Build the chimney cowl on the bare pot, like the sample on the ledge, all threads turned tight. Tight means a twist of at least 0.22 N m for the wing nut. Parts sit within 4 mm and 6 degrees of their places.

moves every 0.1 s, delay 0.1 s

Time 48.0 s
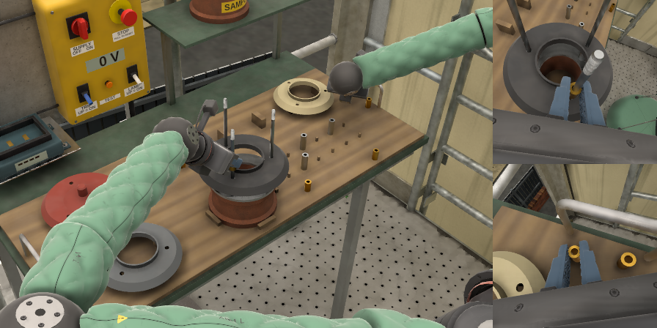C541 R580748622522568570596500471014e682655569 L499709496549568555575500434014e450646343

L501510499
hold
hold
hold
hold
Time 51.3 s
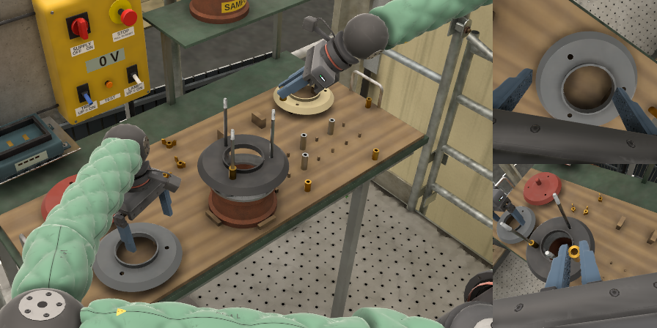C541 R523681523428568510514500599014e680617559 L455733467513599492448500415110e449649348

R490494476500490501500e481501500 L486508494505517506500
R497502488 L487508495505516506500
R501503497 L490509497504512505500
L494509498503508503500
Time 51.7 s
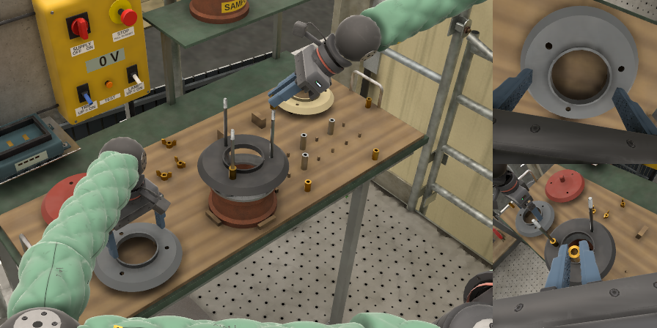C541 R517679512426568499499500600014e674616558 L448738465502600498427500432110e449651343

R501499500500499500500 L498505499502505502500
hold
L502498500500500500500
hold
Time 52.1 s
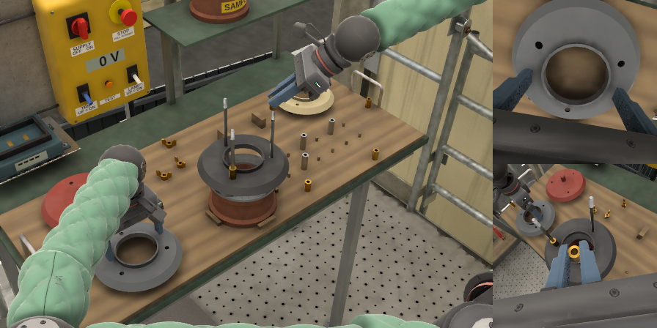C541 R517680512426568499498500600014e673616558 L447740465500600500423500436110e449653341

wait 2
R503498500
hold
R503499500
R502499500
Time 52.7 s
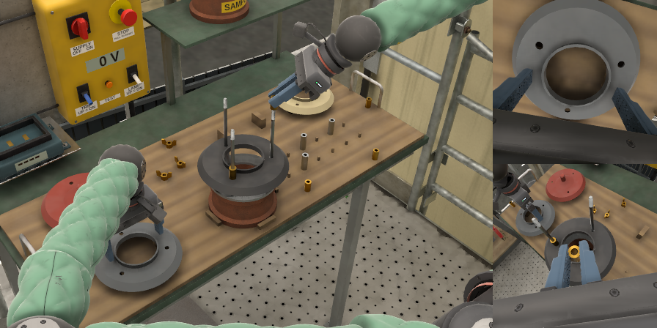C541 R518679512426568499498500600014e674616558 L447740465500600500423500436110e449653342

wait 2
R501500500
R501501500500501500500
R501503500
R501504499
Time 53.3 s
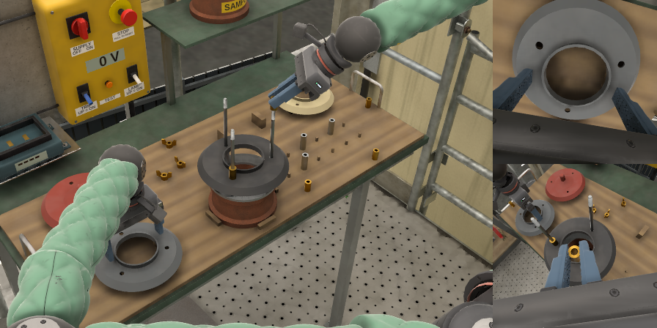C541 R518680513426568499499500600014e673617558 L447740465500600500423500436110e449653342

R501505499
R502504500
R502502500
hold
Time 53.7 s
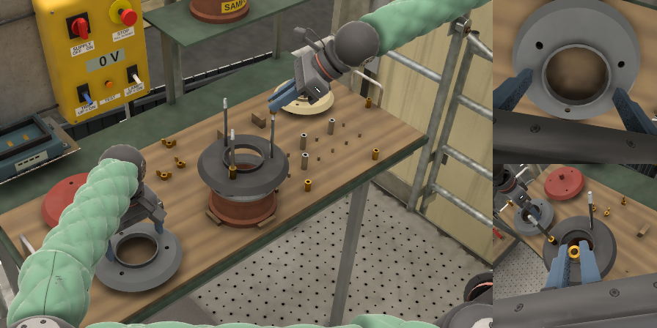C541 R517683513427568499499500600014e673618559 L447740465500600500423500436110e449653342

hold
hold
R501511500e492507503
R501525500e489515506
